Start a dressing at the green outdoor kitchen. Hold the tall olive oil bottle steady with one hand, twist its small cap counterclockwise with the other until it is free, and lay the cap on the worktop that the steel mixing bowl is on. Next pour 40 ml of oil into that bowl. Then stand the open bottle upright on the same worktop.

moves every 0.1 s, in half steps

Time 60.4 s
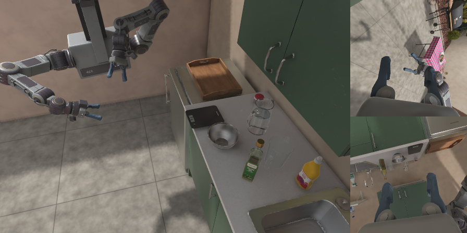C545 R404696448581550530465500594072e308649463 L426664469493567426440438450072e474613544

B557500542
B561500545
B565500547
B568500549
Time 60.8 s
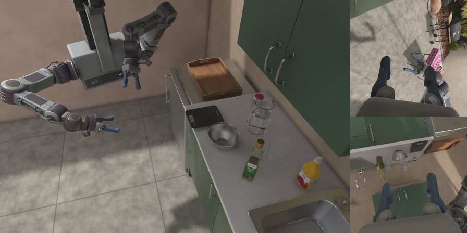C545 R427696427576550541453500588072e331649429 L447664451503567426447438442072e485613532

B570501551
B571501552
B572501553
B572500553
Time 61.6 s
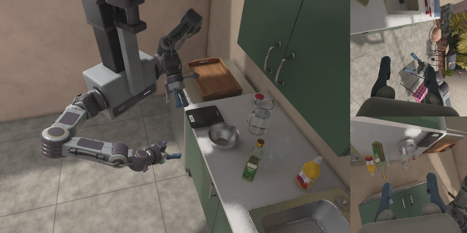C545 R493696391560550562428500569072e400649364 L504664420526567430468438429072e514613509

B564500546
B560500544
B556500541
B552499538
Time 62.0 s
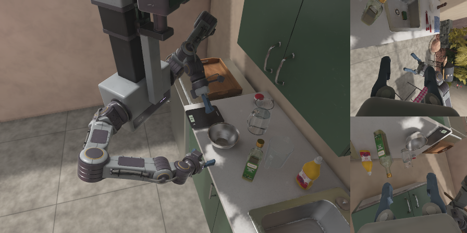C545 R524696383551550570419500559072e435649343 L530664413535567434477438425072e529613502

B547499534
B541499530
B535500526
B530500522
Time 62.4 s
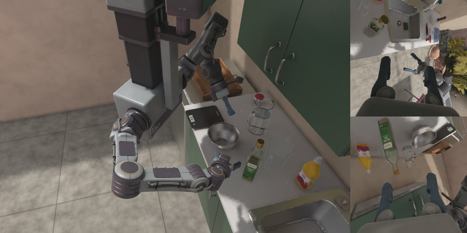C545 R546696379544550574414500551072e461649331 L549664410541567438485438423072e539613499

B523499517
B516499512
B509500507
hold
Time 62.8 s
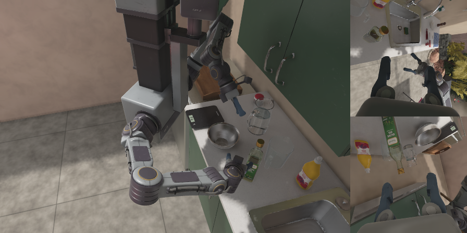C545 R555696379541550576412500547072e472649327 L557664409544567440488438422072e544613498

hold
hold
hold
hold
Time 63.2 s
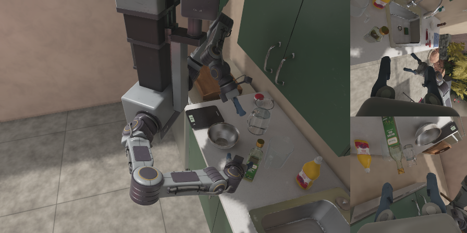C545 R555696379541550576412500547072e472649327 L557664410544567440488438422072e544613498

R500506500e500506500 L500506500e500506500
R500520500e500520500 L500520500e500520500
R500540500e500538500 L500540500e500538500
R500556500e502552499 L500556500e502550499
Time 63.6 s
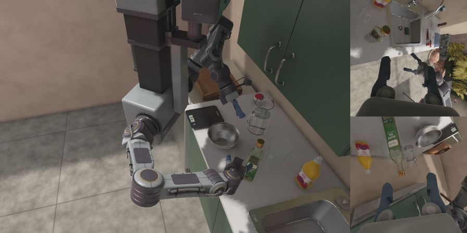C545 R555700379541550576412500547072e473652327 L557668410544567440488438422072e544616498

R500564500e502558499 L500564500e503556497
R500564500e502558499 L500562500e503556497
R500558500e500556500 L500558500e502554499
R500550500e500552500 L500550500e498554501
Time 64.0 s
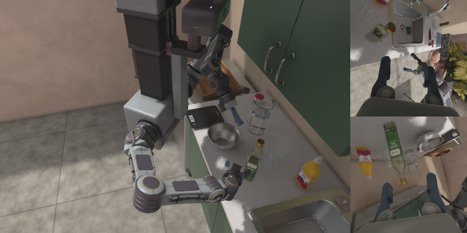C545 R555710379541550576412500547072e473661327 L557678410544567440488438422072e544625497

R500538500e496548502 L500540500e495550504
Le495534504
hold
hold
